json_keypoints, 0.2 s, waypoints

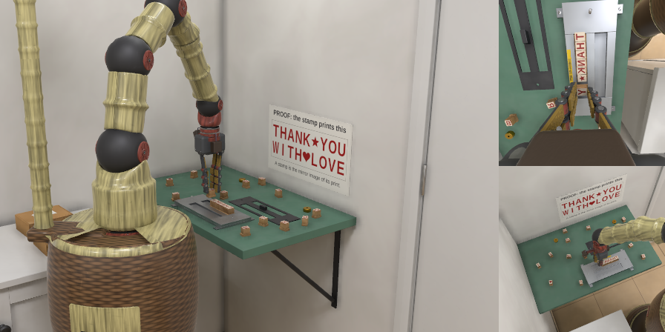R 538 -152 75, 0 0 -100, -65 76 0, 21. Camera -1448 -416 723, 96 7 -28, 7 -100 1
{"arm": {"points": [537.3, -151.2, 195.0, 550.8, -167.1, 75.1, 524.2, -136.0, 74.9]}}

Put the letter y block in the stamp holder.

{"arm": {"points": [537.1, -151.3, 191.9, 547.2, -163.1, 72.0, 527.5, -140.2, 71.9]}}
